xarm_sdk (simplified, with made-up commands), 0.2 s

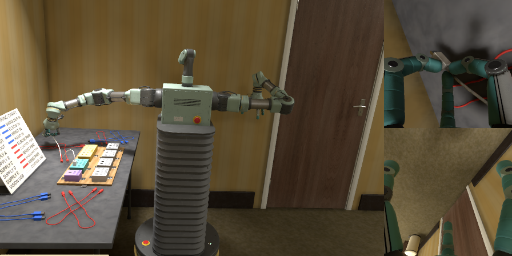R 232 -473 274, 0 0 -100, 100 0 0, 142, tips 0 -82 147, 71 41 147, -71 41 147. L 251 855 63, 44 31 -84, 15 -95 -27, 9, tips 0 10 132, 16 -9 131, -8 -5 133. Base. Camera -1719 129 719, 96 -9 -27, -8 -99 7
right.set_servo_cartesian([232.1, -472.9, 274.2, -179.8, 0.1, 90.1])
right.set_gripper_position(850)
right.move_thumb(0.0, -81.8, 146.7)
right.move_index(70.7, 40.8, 146.7)
right.move_middle(-70.7, 40.8, 146.7)
left.set_servo_cartesian([251.4, 855.4, 63.2, -162.3, -27.7, 0.8])
left.set_gripper_position(57)
left.move_thumb(0.0, 10.3, 132.4)
left.move_index(15.7, -8.8, 131.3)
left.move_middle(-8.3, -5.4, 132.6)
base.move(0.0, 0.0, 0.0)

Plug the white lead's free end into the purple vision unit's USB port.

right.set_servo_cartesian([231.9, -473.2, 274.1, -179.8, 0.1, 90.1])
left.set_servo_cartesian([214.4, 865.7, 98.9, -162.7, -26.9, 11.4])
left.set_gripper_position(32)
left.move_thumb(0.0, 8.3, 130.7)
left.move_index(15.8, -8.9, 131.5)
left.move_middle(-4.4, -2.4, 129.9)
base.move(0.1, 0.0, 0.0)
